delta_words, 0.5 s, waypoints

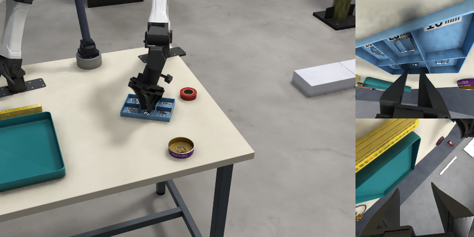R -528 776 1171, 73 37 -57, 66 -58 48, 75. L -82 880 1241, -34 85 -41, 76 0 -64, 27. Camera 905, 2 60 80, 100 -3 0

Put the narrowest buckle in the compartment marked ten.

L right 1 down 10 tipaway 0
